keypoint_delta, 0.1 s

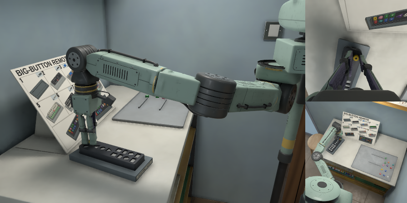R -191 360 673, 0 100 0, 20 0 98, 19. Camera 419, 0 34 94, 100 0 0

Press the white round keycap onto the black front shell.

R500496500498499491502499510
